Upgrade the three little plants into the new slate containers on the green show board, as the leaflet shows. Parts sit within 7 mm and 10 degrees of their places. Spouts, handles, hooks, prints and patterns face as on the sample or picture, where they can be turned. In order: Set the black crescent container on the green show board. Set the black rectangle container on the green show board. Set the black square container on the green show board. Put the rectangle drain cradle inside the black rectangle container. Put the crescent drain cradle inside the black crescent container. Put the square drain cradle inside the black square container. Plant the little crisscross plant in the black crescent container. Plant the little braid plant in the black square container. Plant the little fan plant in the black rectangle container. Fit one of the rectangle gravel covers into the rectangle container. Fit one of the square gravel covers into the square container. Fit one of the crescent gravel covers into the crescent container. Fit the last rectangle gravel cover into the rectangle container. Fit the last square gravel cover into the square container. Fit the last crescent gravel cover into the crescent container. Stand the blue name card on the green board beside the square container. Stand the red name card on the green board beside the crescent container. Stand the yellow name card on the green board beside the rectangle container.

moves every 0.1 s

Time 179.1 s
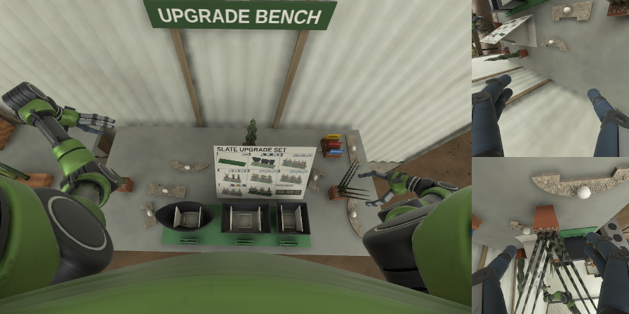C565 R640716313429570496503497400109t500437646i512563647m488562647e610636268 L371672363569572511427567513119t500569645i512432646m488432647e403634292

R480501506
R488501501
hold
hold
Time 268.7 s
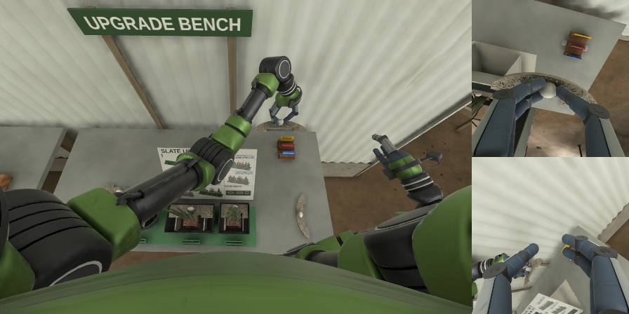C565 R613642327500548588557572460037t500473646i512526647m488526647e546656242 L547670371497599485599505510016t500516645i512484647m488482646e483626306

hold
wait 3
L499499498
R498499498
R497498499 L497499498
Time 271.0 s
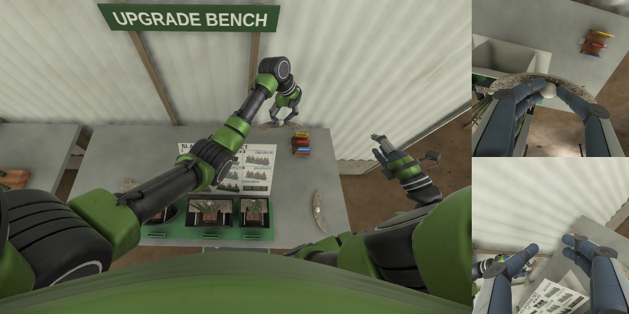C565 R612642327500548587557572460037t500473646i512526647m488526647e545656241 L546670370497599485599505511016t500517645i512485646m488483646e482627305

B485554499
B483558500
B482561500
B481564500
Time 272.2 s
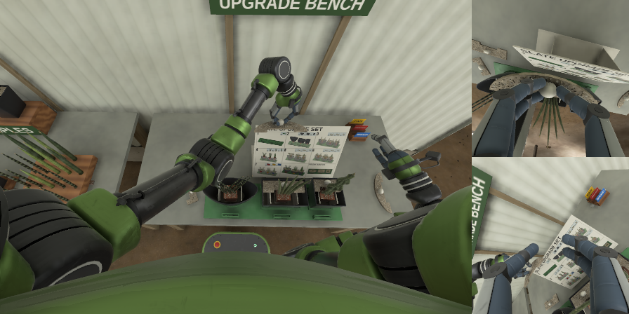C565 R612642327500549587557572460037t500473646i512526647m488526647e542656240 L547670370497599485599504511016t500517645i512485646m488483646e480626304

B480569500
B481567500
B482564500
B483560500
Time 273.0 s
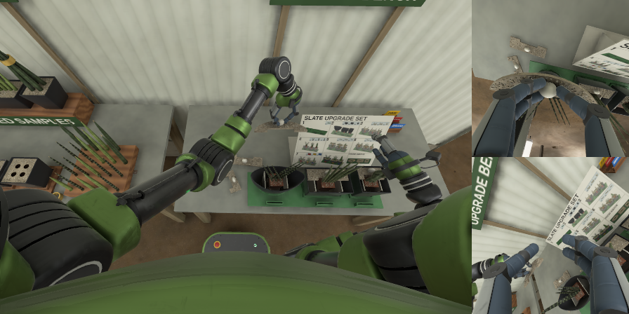C565 R612641327500548588557572460037t500473646i512526647m488526647e547656242 L547670370498599485599504511016t500517645i512485646m488483646e484626305

B489539500
B490534500
B492529500
B493523500
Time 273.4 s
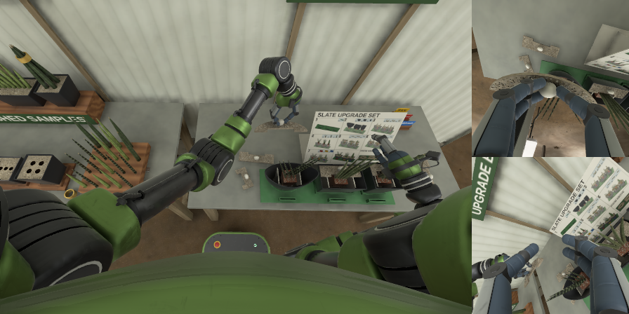C565 R612641327500548587557572460037t500473646i512526647m488526647e547656242 L547670370498599485599504511016t500517645i512485646m488483646e484626305

B495516500
B497510500
hold
hold
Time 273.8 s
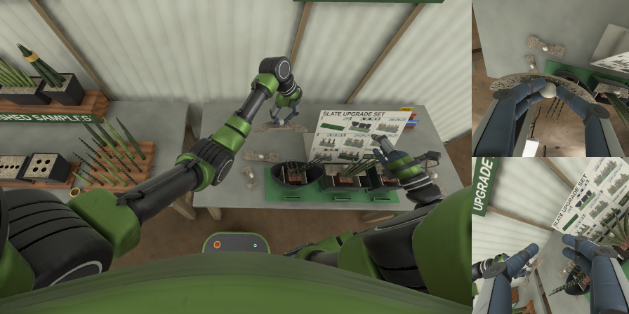C565 R612641327500548588557572460037t500473646i512526647m488526647e547656242 L547670370498599485599504511016t500517645i512485646m488483646e484626306

hold
hold
hold
hold
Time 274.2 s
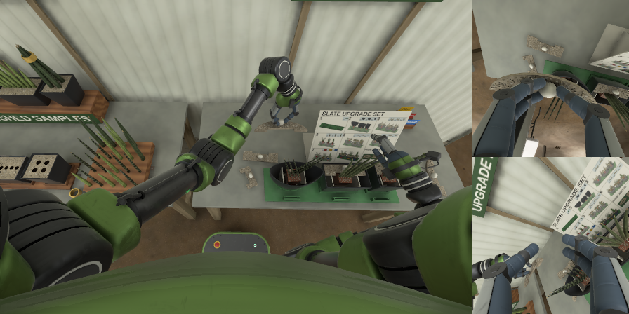C565 R612642327500549587557572460037t500473646i512526647m488526647e545656241 L546670370497599485599505511016t500517645i512485646m488483646e483626305

hold
hold
hold
hold
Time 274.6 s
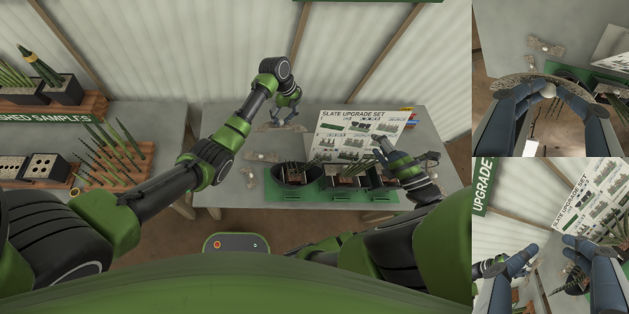C565 R612642327500548587557572460037t500473646i512526647m488526647e546656242 L547670370497599485599504511016t500517645i512485646m488483646e484626305

R499501499 L499501499
R498506498e500507500 L498506499e500507501
R498515498e500516500 L498515498e500516501
R498524498e500524500 L498524498e500523501
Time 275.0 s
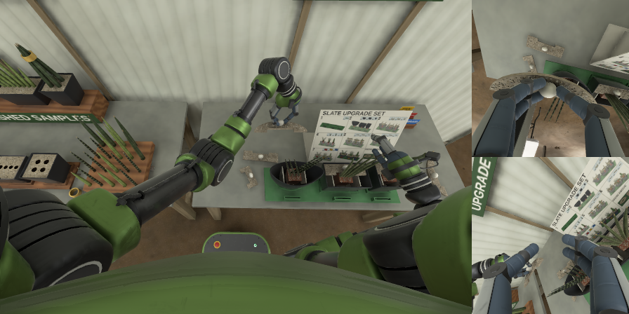C565 R612642327500548587557572460037t500473646i512526647m488526647e546657241 L546670370497599485599504511016t500517645i512485646m488483646e483627305

R499531499e499526500 L499530499e500526501
R499531499e499527500 L499530499e500526501
R499529499e500527500 L499528499e500526501
R499525499e501527500 L499525499e500526501
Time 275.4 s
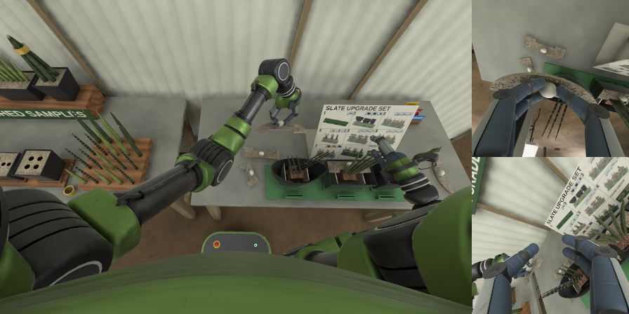C565 R612643327500548587557572460037t500473646i512526647m488526647e545657241 L547672370497599485599504511016t500517645i512485646m488483646e483628305

R499523499e502527500 L499523499e501525501
R499517499e503526501 L499517499e501524502
R499510499 L499509499
L499503499
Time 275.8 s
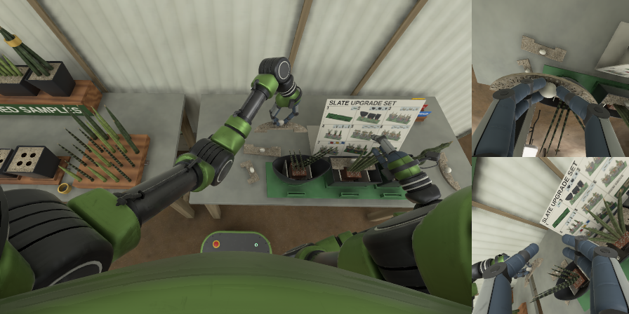C565 R612642327500548587557572460037t500473646i512526647m488526647e546657241 L547670370497599485599504511016t500517645i512485646m488483646e483627305

hold
R498499498
hold
hold
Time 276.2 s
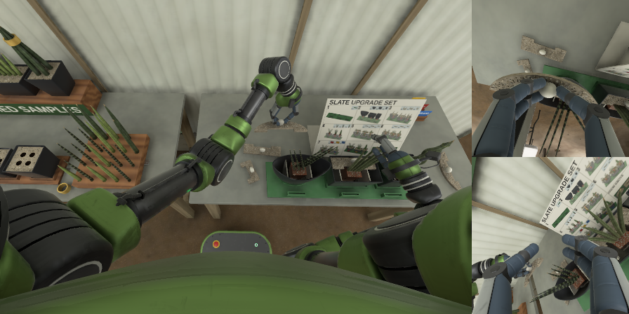C565 R612642327500548587557572460037t500473646i512526647m488526647e546656241 L547670370497599485599504511016t500517645i512485646m488483646e483626305

L499499498
L501500497
L504502494
L511505489501500501500
L517508483
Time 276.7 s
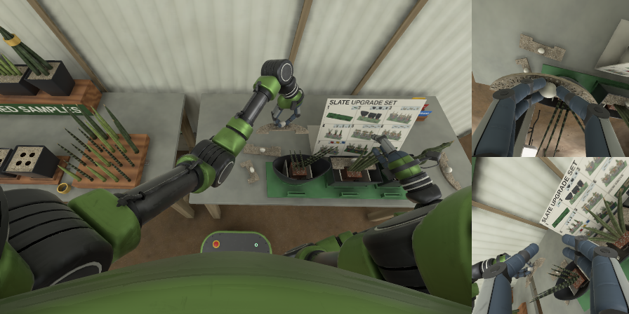C565 R612642327500548587557572460037t500473646i512526647m488526647e546656241 L548671369497599485599505511016t500517645i512485646m488483646e484627304

L527513474502500502500
L536518467
L543523460502500501500
L544526457502500501500
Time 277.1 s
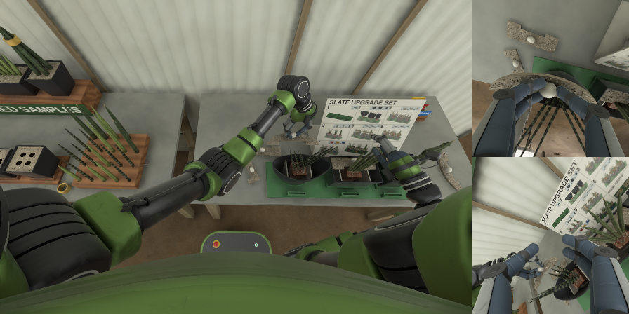C565 R612642327500548587557572460037t500473646i512526647m488526647e546656241 L561678358495599487599507511016t500517645i512485646m488483646e489628299

L538528459502500501500
L528526465502500500500
L516522475
L506516485
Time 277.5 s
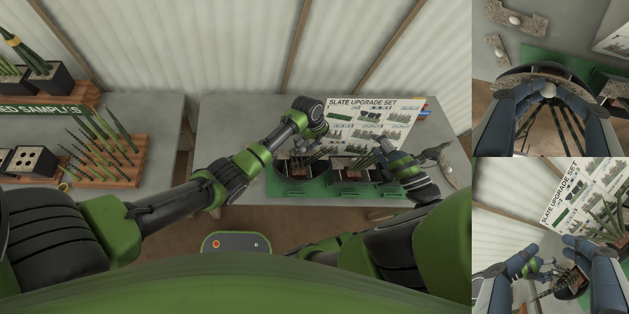C565 R612642327500548587557572460037t500473646i512526647m488526647e546656242 L571687347494599489599507511016t500517645i512485646m488483646e493630292

L500509493
hold
hold
hold
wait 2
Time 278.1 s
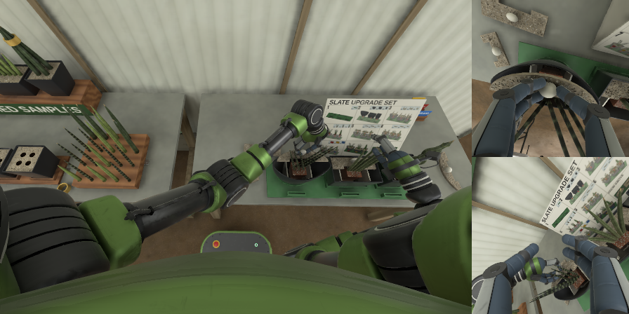C565 R612642327500548587557572460037t500473646i512526647m488526647e546656242 L571689346495599489599507511016t500517645i512485646m488483646e492631291

hold
hold
L499498500
hold
hold
L499499499
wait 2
L499501498
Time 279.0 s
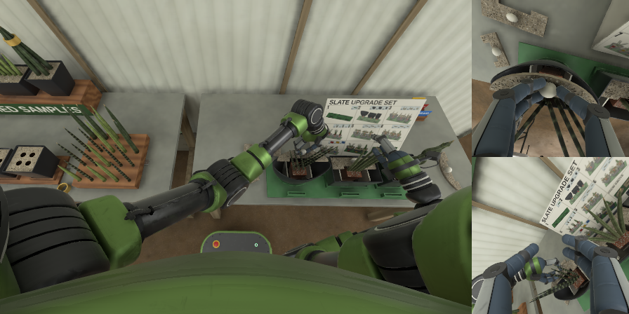C565 R612642327500548587557572460037t500473646i512526647m488526647e546656242 L571689346495599489599507511016t500517645i512485646m488483646e493631291

L499503497
L499507496500500499500
L499510496500501499500
L499514496
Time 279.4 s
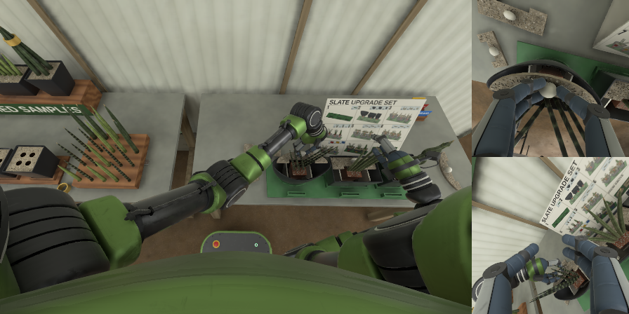C565 R612642327500548587557572460037t500473646i512526647m488526647e546656242 L571691345495599489599506511016t500517645i512485646m488483646e492631291

L499517497
L499519498500500499500
L499519499
L499516499
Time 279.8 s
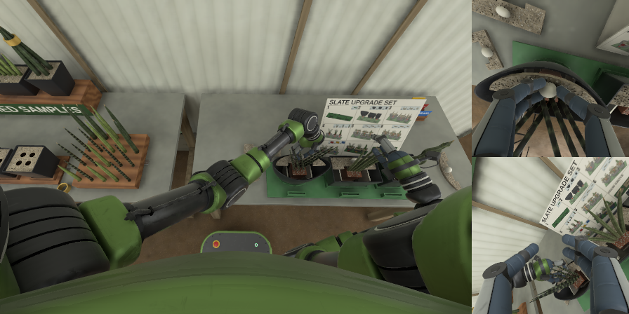C565 R612642327500548587557572460037t500473646i512526647m488526647e546656242 L571698345496599489599505511016t500517645i512485646m488483646e492631291

L499513499
L499510499
L499509499
L499507499
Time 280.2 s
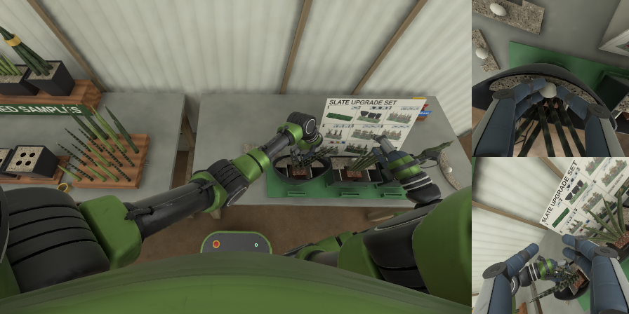C565 R612642327500548587557572460037t500473646i512526647m488526647e546656242 L571702345496599489599505511016t500517645i512485646m488483646e493631291

L499504499
hold
hold
hold
Rt500497500i500503500m500503500 Lt500494498i500505498m500506498
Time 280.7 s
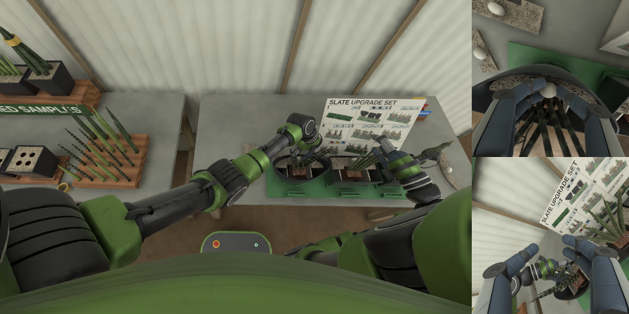C565 R612642327500548587557572460037t500473646i512526647m488526647e546656242 L571703345496599489599505511016t500517645i512485646m488483646e493631292

L499498499t500501500i500501500m500501500
R497500501500499498500 L499495500t500501500i500498500m500499500
R493502505500497494500 L499491502t500502500i500497500m500497500
R486505512499493488500 L499483505t500503500i500496500m500496500
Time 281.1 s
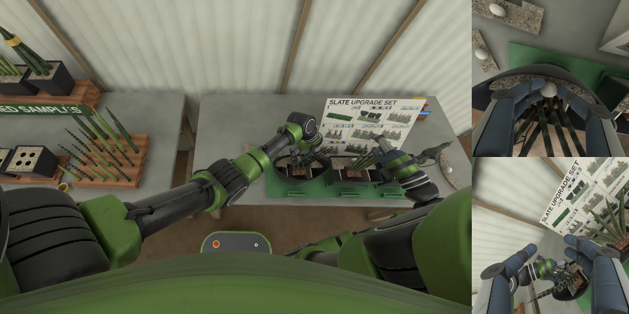C565 R611642328500549587560570461042t500470646i512529647m488529647e546656241 L571702345496599489599505511021t500519646i512482647m488480646e493630292

R479509519499489482500 L496475508t500508500i500491500m500492500
R471512527499485475500 L482471512499500501500t500510500i500490500m500492500
R465515533499481470500 L463473515498500502500t500507500
R461517536499479466500 L444481514497500502500
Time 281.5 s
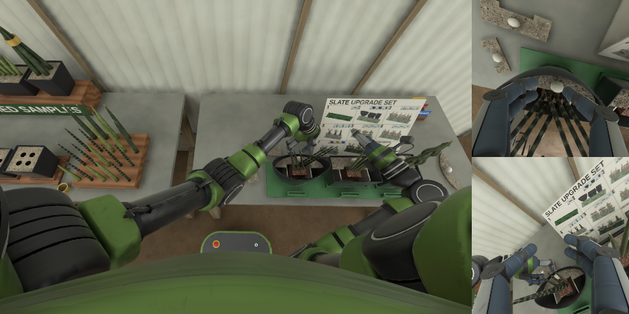C565 R601647338499550587584548473042t500470646i512529647m488529647e547656241 L564693350495599488599506511039t500529646i512473647m488473646e490632293

R460517536499478465500 L431489511497500502500
R460518535500477465500 L425500504497500502500
R461517534500476466500 L424509498497500503500
R463518532500476466500 L426517490497500503500
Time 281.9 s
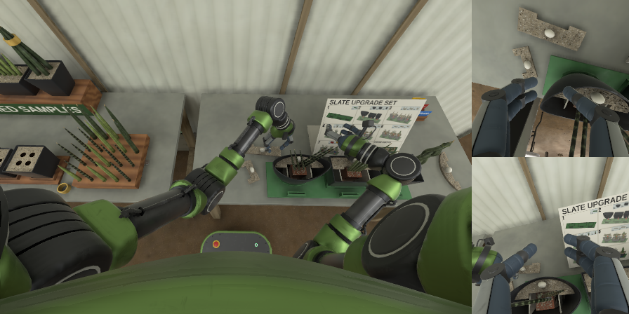C565 R589653350497551586600509498042t500470646i512529647m488529647e552657242 L540693351493599484599509510040t500529646i512472647m488472646e477641289

R464518531501476467500 L429523484497501504500
R465519530501475467500 L432528478498501504500
R466518529501474468500 L434531475498501504500
R467519527501473468500 L435533472498501504500
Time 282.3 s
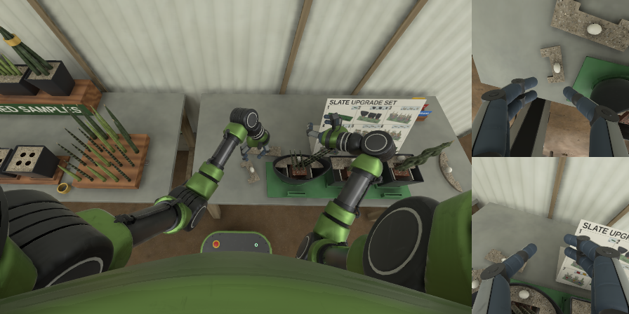C565 R578659360493552585594475523042t500470646i512529647m488529647e557657247 L519701346489598482599512510040t500529646i512472647m488472646e464649279

R468519525501473469500 L437533470498501504500
R470520522501472469500 L438534468498501504500
R471521520501472470500 L440533468499501504500
R471522517501471470500 L446530470499501504500
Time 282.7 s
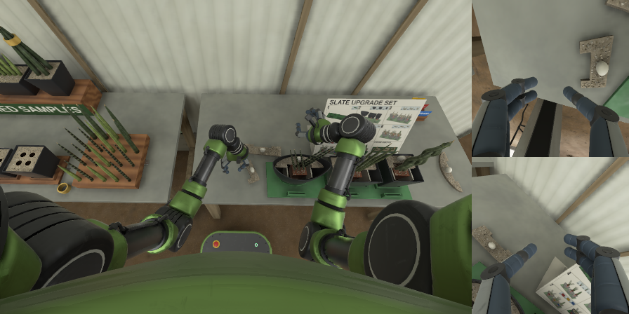C565 R567667369485555582562441552042t500470646i512529647m488529647e560656255 L496714334485597480598517508040t500529646i512472647m488472646e454654266

R471522514500471470500 L455525474
R471523510500470471500 L468518481499500502500
R471523507499470471500 L479512488
R471524503499470471500 L489506494500500501500
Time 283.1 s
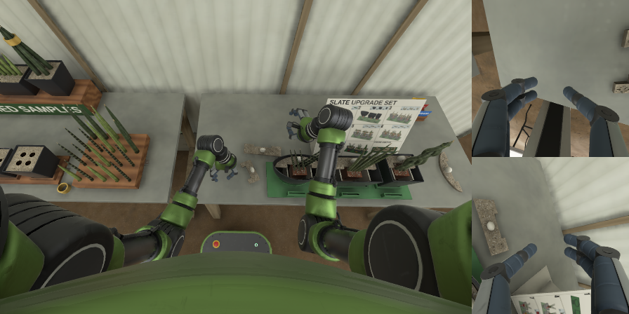C565 R557676373477562575518427566042t500470646i512529647m488529647e559655261 L485720328483596480598519508040t500529646i512472647m488472646e449656258

R471524501498471471500 L495502497
R471524499497471471500
R471524497496471471500
R472523495495470472500
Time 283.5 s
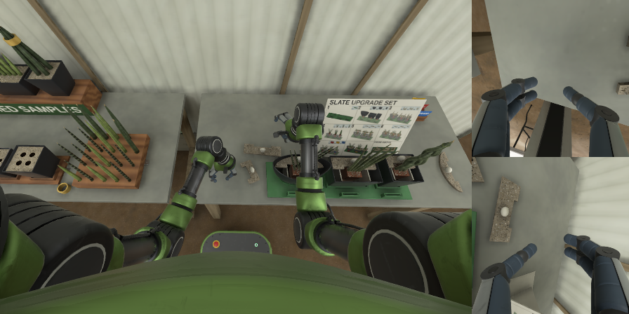C565 R547685373476573564470432566042t500470646i512529647m488529647e556655265 L484721328482596480598520508040t500529646i512472647m488472646e449656256

R473523494494470472500
R475524494492470473500
R477526494490470473500
R480528495488470475500
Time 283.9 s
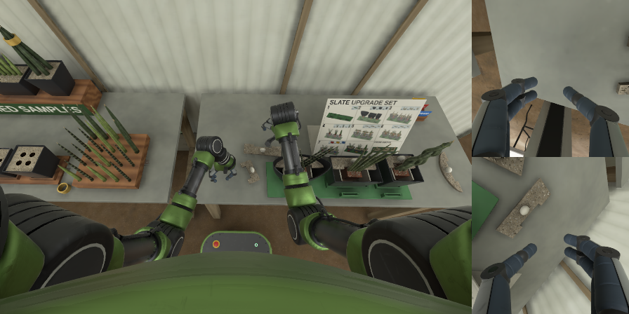C565 R540692371480584551433450556042t500470646i512529647m488529647e552654269 L485721328482596480598520508040t500529646i512472647m488472646e449656257

R483532495486470476500
R488537497484469479500
R492542498482468481500
R498546500482470485500
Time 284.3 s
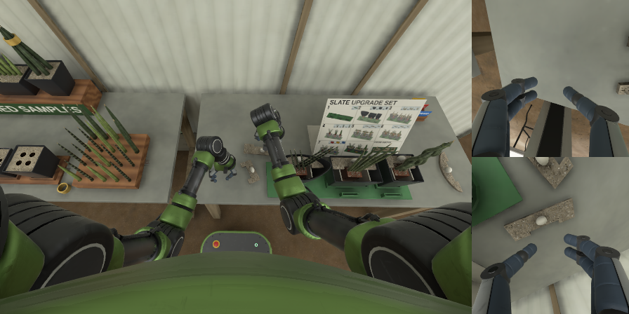C565 R535707369490596525406483528042t500470646i512529647m488529647e548651276 L485721328482596480598520508040t500529646i512472647m488472646e449656257

R501547500484473489500
R502538499489482493500
R501526498
R501513498
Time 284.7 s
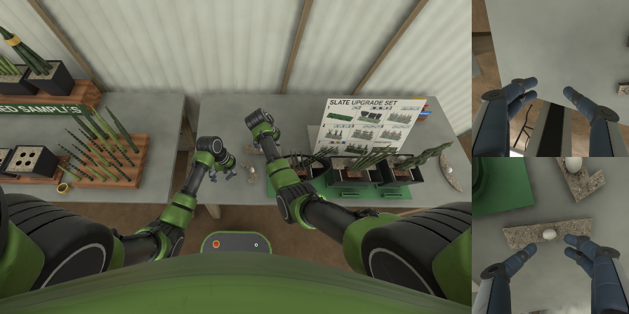C565 R536719369494599511401493510042t500470646i512529647m488529647e545648282 L485721328482596480598520508040t500529646i512472647m488472646e449656256

R500505499500499500500
R500501499
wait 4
R501499500 L501500499
hold
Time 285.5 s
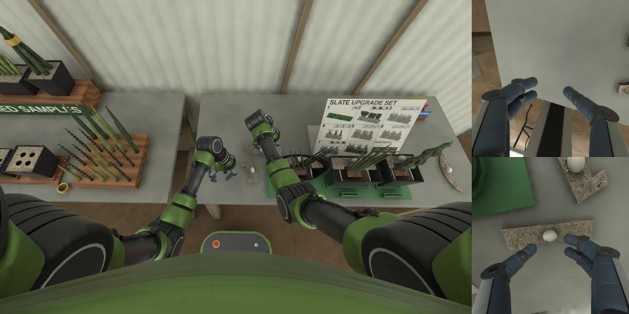C565 R536721369494599511401493510042t500470646i512529647m488529647e545648283 L485721328482596480598520508040t500529646i512472647m488472646e449656256

hold
L500500500
hold
hold
hold
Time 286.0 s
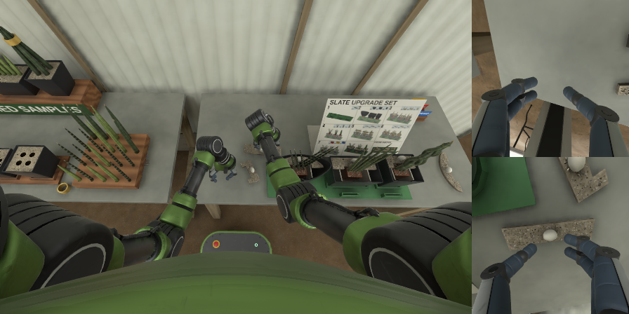C565 R536721369494599511401493510042t500470646i512529647m488529647e545648283 L485721328482596480598520508040t500529646i512472647m488472646e449656257

R500503499
R500508499
R500515499
R500519499
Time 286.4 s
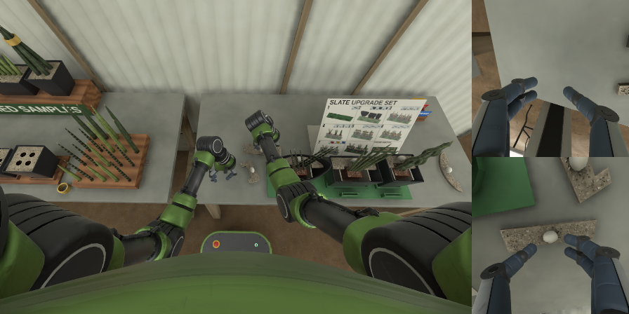C565 R536722369494599511401493510042t500470646i512529647m488529647e545648284 L485721328482596480598520508040t500529646i512472647m488472646e449656257

R501519499
R501517499
R501512499
R500508499
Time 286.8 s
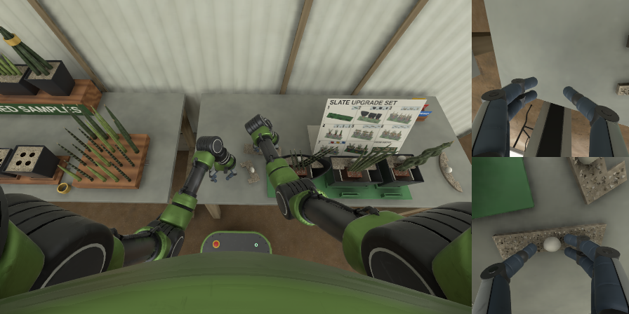C565 R536729369494599511401493510042t500470646i512529647m488529647e545647285 L485721328482596480598520508040t500529646i512472647m488472646e449656257

R500504499
hold
hold
Rt500499500
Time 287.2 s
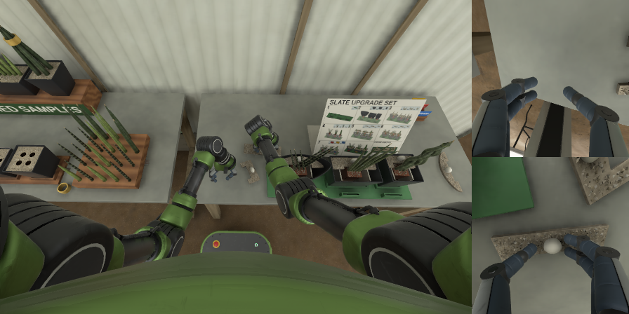C565 R536730370495599511401494510042t500470645i512529647m488529647e544647286 L485721328482596480598520508040t500529646i512472647m488472646e449656257

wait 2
Rt500504500i500494500m500495500 Lt500501500i500499500m500499501
hold
Rt500504500m500495500 Lm500499500
Rt500504500i500494500m500495500
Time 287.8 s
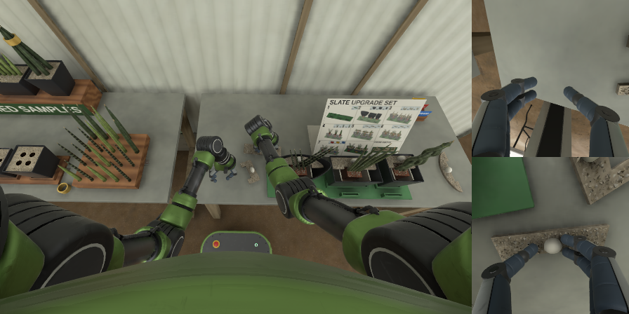C565 R536730370495599511401494510036t500472645i512525647m488526647e544646286 L485721328482596480598520508041t500530646i512471647m488471647e449656257

Rt500504500i500494500m500495500
Rt500504500i500494500m500495500
Rt500504500i500498500m500495500
Rt500504500i500500499m500495500
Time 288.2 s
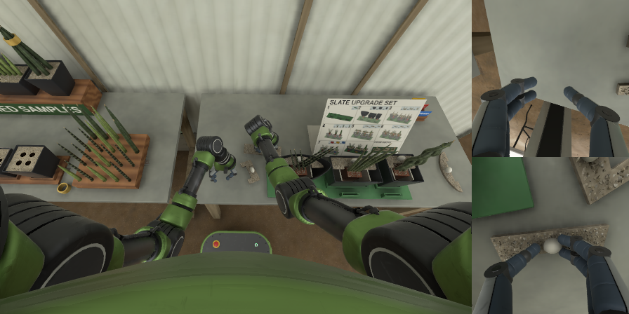C565 R536730370495599511401493510027t500476645i512520647m488519647e544646286 L485721328482596480598520508042t500530646i512471647m488471646e449656257

Rt500504500m500495500
Rt500504501m500499500
Rt500504500
Rt500505500
Rt500506499
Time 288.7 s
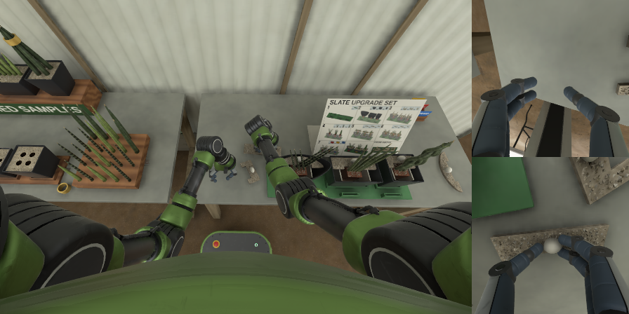C565 R536730370495599511401493510022t500481646i512521646m488518647e544646286 L485721328482596480598520508042t500530646i512471647m488471646e449656257

Rt500505500
Rt500503499i500497500m500495499
Rt500507497i500493498m500491497
Rt500512494i500489496m500487495
Rt500513494
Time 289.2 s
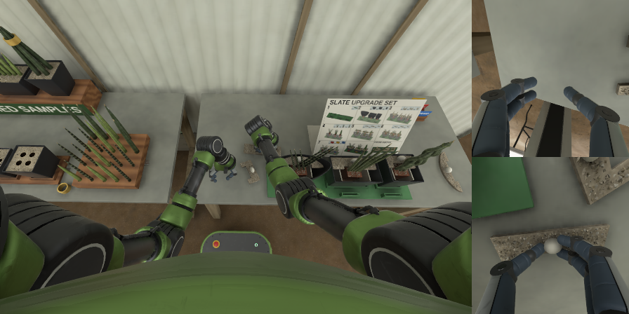C565 R536730369494599511401493510017t500484644i512519646m488516646e544646286 L485721328482596480598520508042t500530646i512471647m488471646e449656257

R500497499i500490497
R500493499
R501485499
R502475499501500498500t500512496
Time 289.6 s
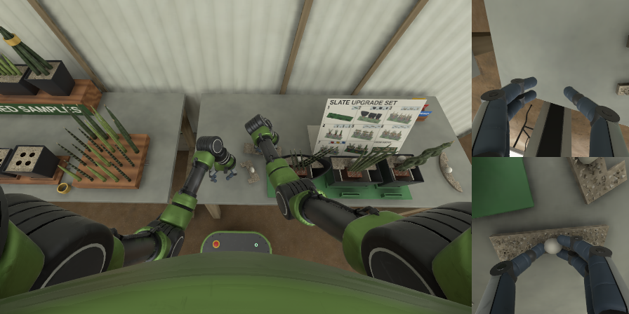C565 R536728369494599511401493510016t500484644i512519646m488516646e545647285 L485721328482596480598520508042t500530646i512471647m488471646e449656256

R506462498501499496500 L502499499500502500500
R511448497501497494500 L505499501500504500500
R518438496501496493500 L512497504499510500500
R526432496501496494500 L521496508499517499500
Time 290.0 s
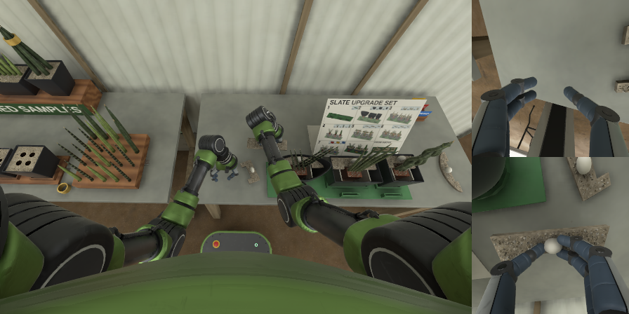C565 R540713369500599512400499507016t500484645i512519646m488516646e546649280 L486721329481596480598520503042t500530646i512471647m488471646e450656258

R534431495500496496500 L531494512498526498500
R541432495500496498500 L539494514498533497500
R544434492500496499500 L544492516497537497500
R547436489501496500500 L546492517497538497500
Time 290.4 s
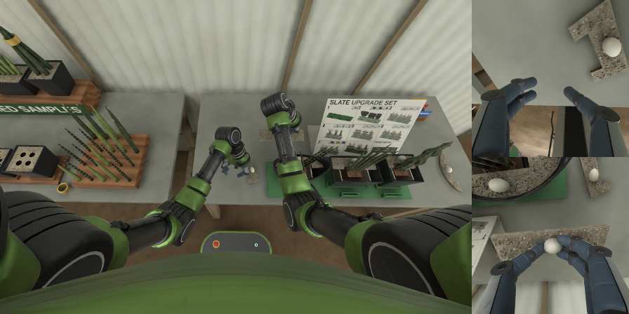C565 R552690367502599513400502502016t500484645i512519646m488516646e550651277 L498719333477596485594517469042t500530646i512471647m488471646e456653270

R548438484503496500500 L545492516497539497500
R549440479504497500500 L545493515498539496500
R549442475506498499500 L543495514498539496500
R549444472506498498500 L542499513499538495500
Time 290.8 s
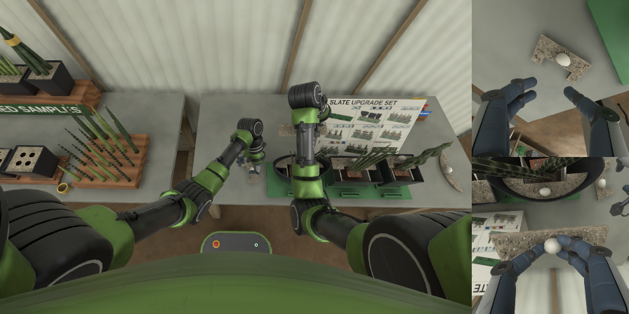C565 R571668360501598518400502498016t500484645i512519646m488516646e554652273 L515717340476597494566512426042t500530646i512471647m488471646e468647283

R549446469507499497500 L533504509499531496500
R549448466507499497500 L520509505500519497500
R550451463507501496500 L507510501
R550454459506502495500
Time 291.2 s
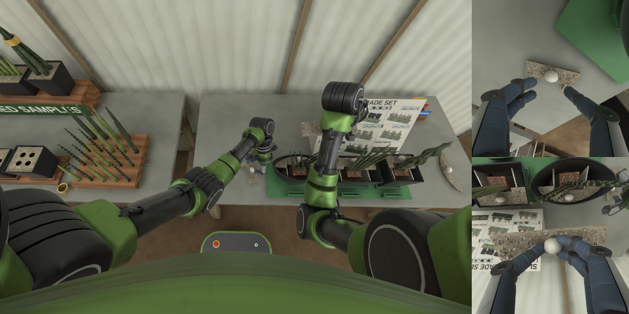C565 R588650349504596526400505498016t500484645i512519646m488516646e558653269 L521720342478598499549510413042t500530646i512471647m488471646e476640290

R550460456504503494500
R551467452501505494500
R553477449498507495500
R553488446496508496500
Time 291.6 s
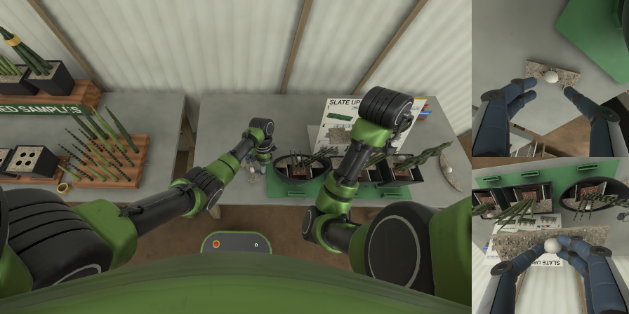C565 R606640333512596527401511503016t500484645i512519646m488516646e563654266 L522720342478598499549510413042t500530646i512471647m488471646e476640290

R552504447493508498500
R548523451492507501500
R542542460491504504500
R534557471491501507500
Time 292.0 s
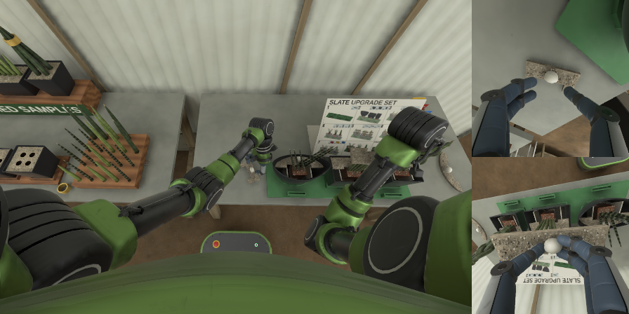C565 R622648318511598517401509509016t500484645i512519646m488516646e564655259 L521720342478598499549510413042t500530646i512471647m488471646e476640290

R527567483493498509500
R521574494494496509500
R517576503496496509500
R514577510498496508500
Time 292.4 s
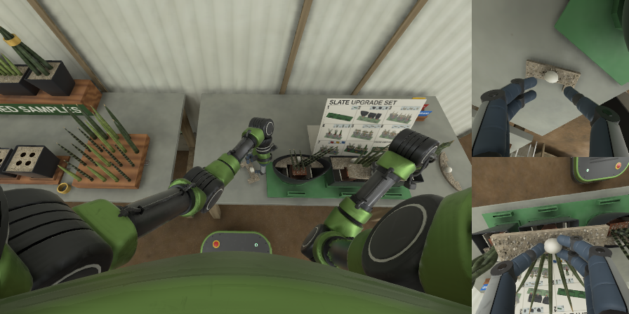C565 R629670315501599511400500505016t500484645i512519646m488516646e562656253 L521720342478598499549510413042t500530646i512471647m488471646e476640290

R511571514500496507500
R508563516501497505500
R504548515501498503500
R501532513
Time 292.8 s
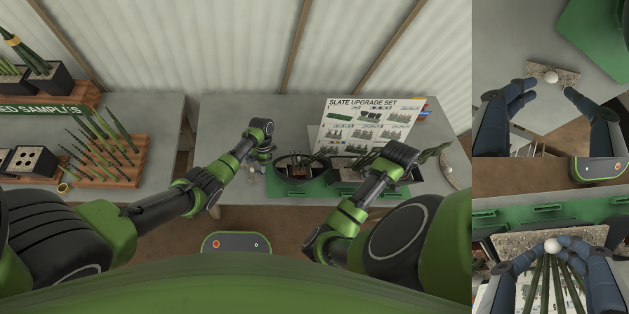C565 R633694321493599510400493501016t500484645i512519646m488516646e562656252 L521720342478598499549510413042t500530646i512471647m488471646e476640290

R499518509
hold
hold
hold
hold
